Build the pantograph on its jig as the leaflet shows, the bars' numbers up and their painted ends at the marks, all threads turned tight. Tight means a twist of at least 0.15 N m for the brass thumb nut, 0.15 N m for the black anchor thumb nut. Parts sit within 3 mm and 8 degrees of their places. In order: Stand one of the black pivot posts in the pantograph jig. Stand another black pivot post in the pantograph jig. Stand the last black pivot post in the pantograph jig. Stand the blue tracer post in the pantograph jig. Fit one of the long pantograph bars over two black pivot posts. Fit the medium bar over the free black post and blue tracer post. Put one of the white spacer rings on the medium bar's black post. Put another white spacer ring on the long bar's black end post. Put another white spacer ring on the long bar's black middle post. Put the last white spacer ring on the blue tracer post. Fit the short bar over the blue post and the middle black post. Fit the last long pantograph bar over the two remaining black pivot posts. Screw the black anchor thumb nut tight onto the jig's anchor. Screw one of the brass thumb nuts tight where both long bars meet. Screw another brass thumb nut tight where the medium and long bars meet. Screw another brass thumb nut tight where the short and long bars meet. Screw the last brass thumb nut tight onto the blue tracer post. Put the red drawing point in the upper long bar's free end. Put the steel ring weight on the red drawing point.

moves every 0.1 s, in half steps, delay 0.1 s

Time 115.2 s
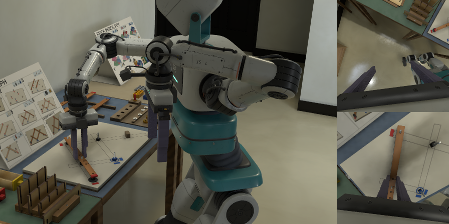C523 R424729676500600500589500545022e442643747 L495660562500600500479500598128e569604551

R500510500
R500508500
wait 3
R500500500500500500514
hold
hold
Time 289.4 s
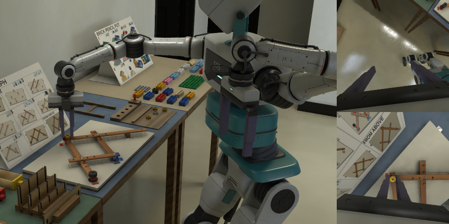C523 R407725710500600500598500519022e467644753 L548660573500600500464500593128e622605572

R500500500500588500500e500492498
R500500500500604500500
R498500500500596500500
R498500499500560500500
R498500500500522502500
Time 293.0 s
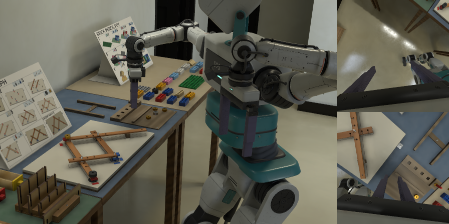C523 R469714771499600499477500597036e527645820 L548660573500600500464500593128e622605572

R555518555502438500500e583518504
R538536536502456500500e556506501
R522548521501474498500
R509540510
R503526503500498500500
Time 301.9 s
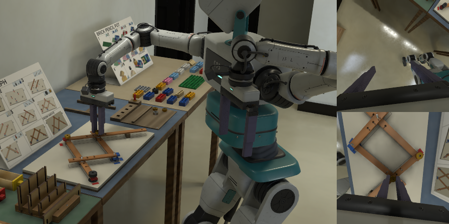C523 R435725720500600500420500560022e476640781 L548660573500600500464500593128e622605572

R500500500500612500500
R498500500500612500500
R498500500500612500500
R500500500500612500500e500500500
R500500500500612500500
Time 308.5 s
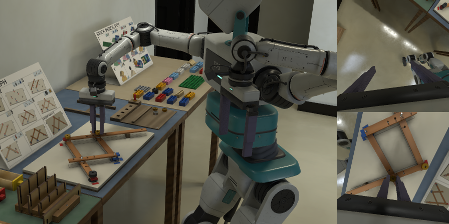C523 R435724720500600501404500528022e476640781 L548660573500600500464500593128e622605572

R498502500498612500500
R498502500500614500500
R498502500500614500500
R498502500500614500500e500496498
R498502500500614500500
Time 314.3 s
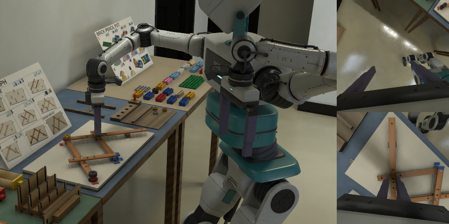C523 R435724721500600500497500400022e476640781 L548660573500600500464500593128e622605572

R500500498500614500500
R500500498500612500500e500498498
R500500498500612500500
R500500498500614500500
R500500498500614502500e500500500
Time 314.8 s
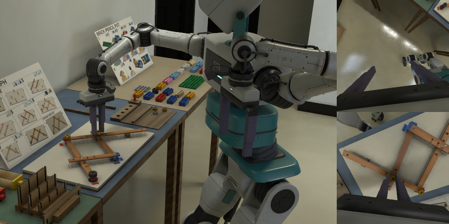C523 R435724721501600500416501445022e476640781 L548660573500600500464500593128e622605572

R500500498500612502500
R500500498498612500500e500494498
R498500499498614500500
R498502499500614500500
R498502500500612502500
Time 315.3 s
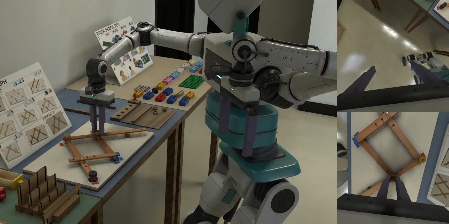C523 R435724720500600500412500547022e476639781 L548660573500600500464500593128e622605572

R498502500500612502500e500498500
R498502500500614500500
R498502500500614500500
R498502500500614500500e500496498
R498502500498614500500
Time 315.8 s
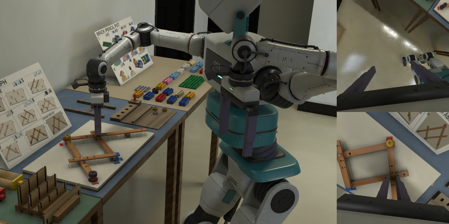C523 R435724720500600501499499600022e476640781 L548660573500600500464500593128e622605572

R498502500500614500500
R498502500500612500500
R498502500500612502500e500494498
R498502500500614502500
R498502500500614500500
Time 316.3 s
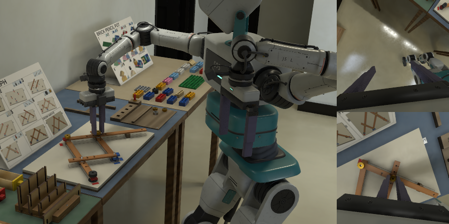C523 R435724720500600500587500549022e476639781 L548660573500600500464500593128e622605572

R498502500500608500510
R500502500500578502500
R500502500500546502500e500496500
R500500500498522500500
hold
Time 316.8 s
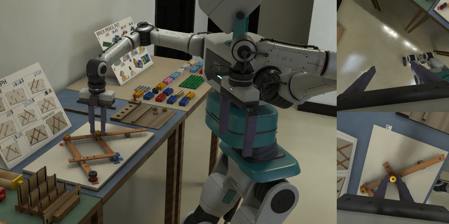C523 R435725720500600500598500478032e475639780 L548659573500600500464500593128e622605572

hold
hold
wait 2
R500500500500452500500
R500500500500404500500
R500500502500388500500e500496498
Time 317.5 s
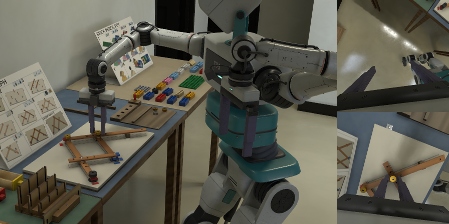C523 R435725720500600500600500492032e476639781 L548660573500600500464500593128e622605572

R500502502500388500500
R500500498500386500500
R500500500500386500500
R500500500500388500500e500500500
R500500502500388500500
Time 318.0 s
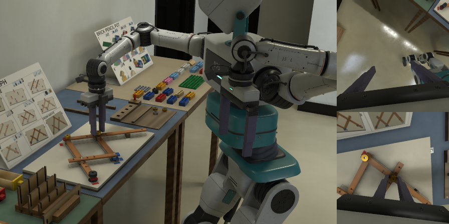C523 R435725720500600500555500583032e476640781 L548660573500600500464500593128e622605572

R500500500500386500500e500494498
R500500500500386500500
R500498498500388500500
R500500500500388500500
R500502502500386500500e500496498
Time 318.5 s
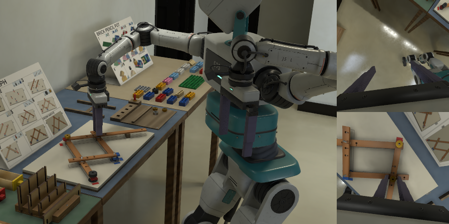C523 R435724720500600500454500589032e476639781 L548660573500600500464500593128e622605572

R500500502500386500500
R500498498500388502500
R500500500500388502500
R500500500500388500500
R500500500500388500500e500494498
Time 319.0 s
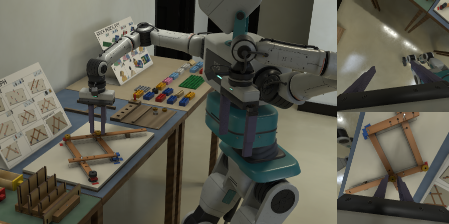C523 R435724720500600500400500502032e476640781 L548660573500600500464500593128e622605572

R500500500500386500500
R500500500500386500500
R500500500500388500500
R500500500500388500500e500500500
R500500500500386500500
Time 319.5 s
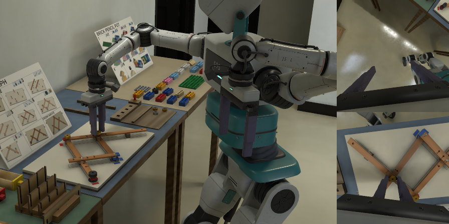C523 R435724720500600500450500413032e476640781 L548660573500600500464500593128e622605572

R500500500500386500500
R500500500500388500500e502498501
R500500500500392500468
R500498500500420500500
R500500500500454500500
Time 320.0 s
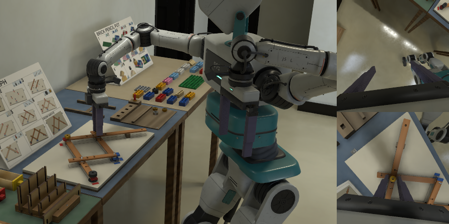C523 R435724720500600500551500414032e476640781 L548660573500600500464500593128e622605572

R500500500500480500500
hold
hold
hold
hold
R498500500500548500500e500496500
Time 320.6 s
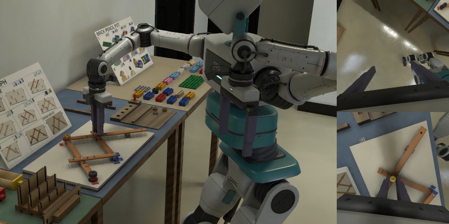C523 R435724720500600500568500427022e476640781 L548660573500600500464500593128e622605572

R500500500500594500500
R500500500500610500500
R500500500500612500500e500498498
R500500500500614500500
R500500500500614500500
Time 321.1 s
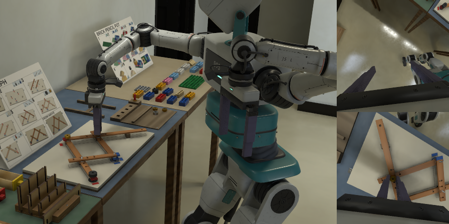C523 R435724720500600500487500401022e476640781 L548660573500600500464500593128e622605572

R500500500500614500500e500494498
R500500500500612502500
R500500498500612502500
R500500498500614500500
R500500500500614500500e500496498
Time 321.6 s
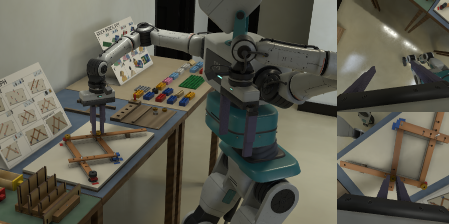C523 R435724720500600500407500464022e476640781 L548660573500600500464500593128e622605572

R500500500500614500500
R500500500500612500500
R498500500500612500500
R498500500500614500500e500494498
R498500500500614502500
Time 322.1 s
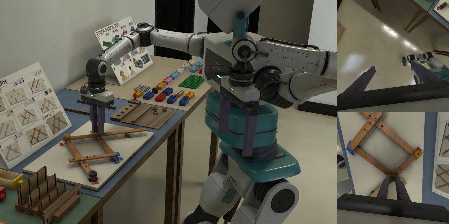C523 R435724720501600500424500564022e476640781 L548660573500600500464500593128e622605572

R500500500500614502500
R500500500500612500500
R500500500500612500500e500494498
R500500500500614500500
R500500500500614500500
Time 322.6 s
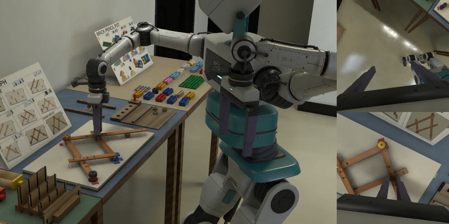C523 R435725720500600500520500598022e476639781 L548660573500600500464500593128e622605572

R500500500500614500500
R500500500500612500500e500498500
R500500500500612502500
R500500500500614502500e500498500
R500500500498608500510
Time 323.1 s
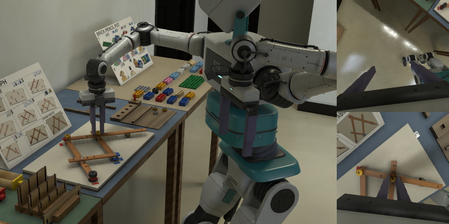C523 R435725720500600501596500530022e476639781 L548660573500600500464500593128e622605572

R500500498498580500500
R500500498500546500500e500496498
R500500500500520500500
hold
hold
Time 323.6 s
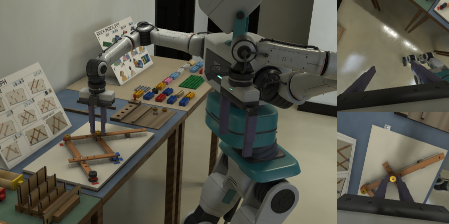C523 R435725720500600500597500478032e476639781 L548660573500600500464500593128e622605572

hold
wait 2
R500500500500452500500
R500500500500406500500
R498500500500388500500e500496498
R500500500500386500500
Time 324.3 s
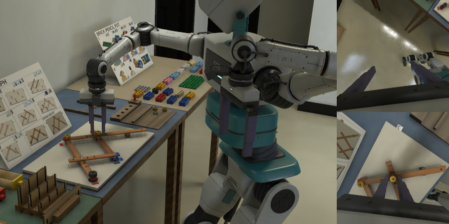C523 R435725720500600500599500513032e476639781 L548660573500600500464500593128e622605572

R500500498500386500500
R500502500500386500500
R500500500500386500500e500500500
R500500502500386500500
R500500500500386500500
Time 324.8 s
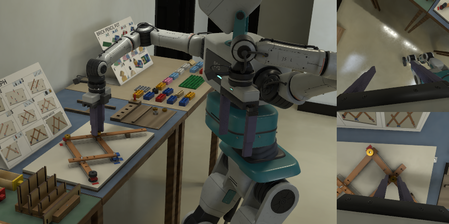C523 R435725720500600500536500593032e476639781 L548659573500600500464500593128e622605572

R500500500500388500500e500498498
R500498500500388500500
R500498500500386500500
R500500500500386500500e500496498
R500502500500386500500
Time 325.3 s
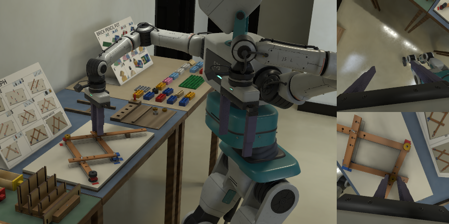C523 R435724720500600500435500576032e476640781 L548660573500600500464500593128e622605572

R500500500500386502500
R500500500500386502500
R500500500500386500500e500500500
R500500500500386500500
R500498500500386500500
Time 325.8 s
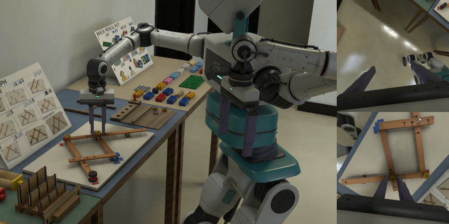C523 R435725720500600500402500479032e476640781 L548659573500600500464500593128e622605572

R500500502500388500500e500498498
R498500500500388500500
R500500498500392500468
R502500500500420500500
R500500500500452500500
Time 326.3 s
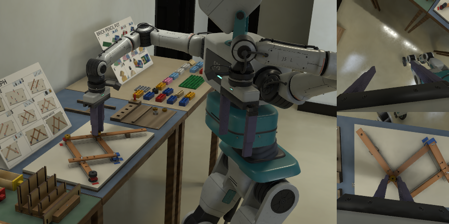C523 R435724720500600500470500404032e476640781 L548660573500600500464500593128e622605572

R500500500500478500500
R500500500
hold
hold
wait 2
R500500500500548500500e500494498
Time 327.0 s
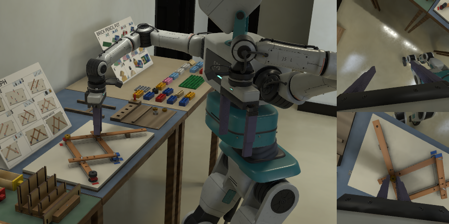C523 R435724720500600500492500400022e476641781 L548660573500600500464500593128e622605572

R500500500500594500500
R500500500500608500500
R500500500500610500500e500494498
R500500500500610500500
R500500500500610500500
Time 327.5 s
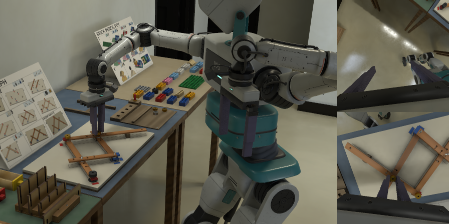C523 R435724720500600500426500433022e476640781 L548660573500600500464500593128e622605572

R500500498500612500500
R500500498500612500500e500494498
R500500500500610500500
R500500500500610500500
R498500500500610500500
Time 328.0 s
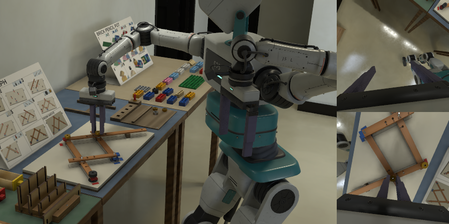C523 R435724720500600500405500531022e476639781 L548660573500600500464500593128e622605572

R498500500500610500500e500496498
R498500499500612500500
R498502499500612500500
R498502500500610500500
R498502500500610500500e500498500
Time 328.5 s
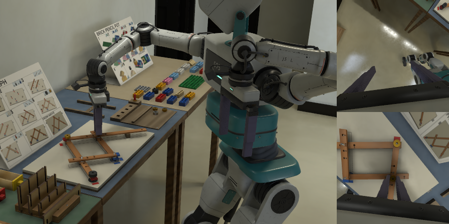C523 R435724720500600500479500598022e476639781 L548660573500600500464500593128e622605572

R498502500500612500500
R498502500500612502500
R500502500500612502500e500496500
R500502500498612500500
R500502500498612500500
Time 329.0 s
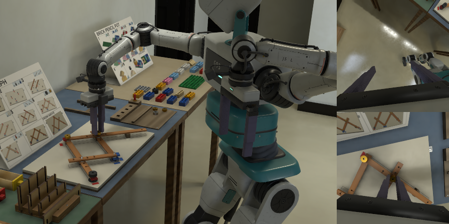C523 R435724720500600501574500567022e476639781 L548659573500600500464500593128e622605572

R500502500500604500500e500498498
R500500500500564500500
R500500498500524500500
hold
hold
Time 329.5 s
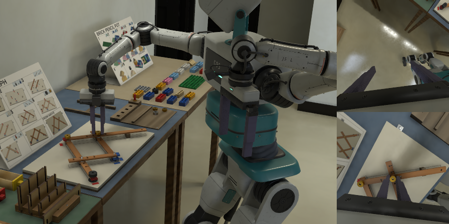C523 R435725720500600500600500503022e476639781 L548660573500600500464500593128e622605572

R498500500500500500514
hold
hold
R500500500
hold
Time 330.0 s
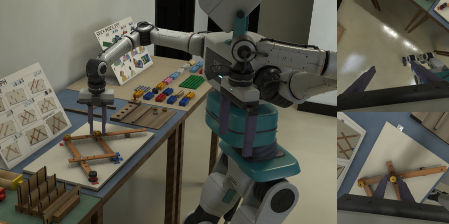C523 R435725720500600500600500503036e476639781 L548660573500600500464500593128e622605572

hold
R500488500
R500472500
R503458503500494500500
R507452513500484500500
R517466529500464500500
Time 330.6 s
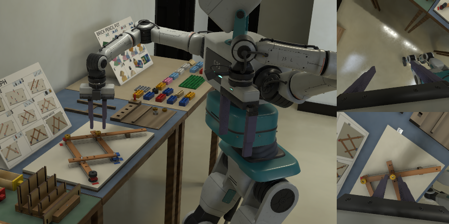C523 R435718721500600500600500506036e476637782 L548660573500600500464500593128e622605572

R527484543500444500500
R535496557500426500500
R539500565500416500500
R541502566501412498500e549504556
R541500566501410498500e552502553
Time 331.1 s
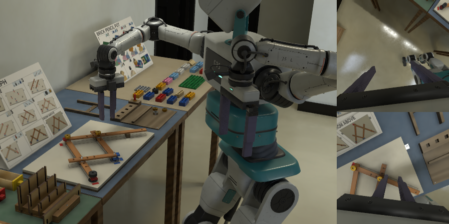C523 R444714735499600500577501564036e485637795 L548660573500600500464500593128e622605572

R541500566502410500500e559510555
R541500568502412500500e562512551
R541500568501412498500
R541500566500410498500
R541502566500410500500
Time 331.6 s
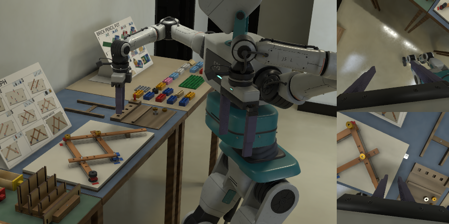C523 R455714753500600500503500600036e502640809 L548660573500600500464500593128e622605572

R541500566502410500500
R541500568502410500500
R541500568502410500500
R541500568502410500500e575518519
R541500566502410500500e576524514
